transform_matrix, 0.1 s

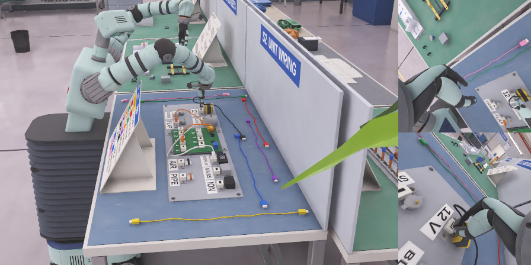R 562 30 851, 0 0 -100, 0 100 0, 9, tips 13 23 105, 13 51 106, 6 38 54. L 501 266 1068, 2 -76 -65, 34 -60 72, 17, tips 13 -19 105, 13 -60 105, 5 -36 62. Base. Camera 374 -2057 1660, 7 91 -42, 100 -9 -2
right matrix: -1.000 0.001 -0.003 0.562 0.001 1.000 0.000 0.030 0.003 0.000 -1.000 0.851; gripper: 0.009; thumb: 0.013 0.023 0.105; index: 0.013 0.051 0.106; middle: 0.006 0.038 0.054
left matrix: 0.939 0.342 0.020 0.501 0.235 -0.602 -0.763 0.266 -0.249 0.721 -0.646 1.068; gripper: 0.017; thumb: 0.013 -0.019 0.105; index: 0.013 -0.060 0.105; middle: 0.005 -0.036 0.062
base: 0.000 0.000 0.000

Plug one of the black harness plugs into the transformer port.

right matrix: -0.999 0.001 0.040 0.562 0.001 1.000 -0.005 0.031 -0.040 -0.005 -0.999 0.849; gripper: 0.000; thumb: 0.013 0.030 0.103; index: 0.014 0.043 0.104
left matrix: 0.939 0.342 0.020 0.501 0.236 -0.603 -0.762 0.266 -0.249 0.721 -0.647 1.068; index: 0.013 -0.061 0.105; middle: 0.005 -0.037 0.062
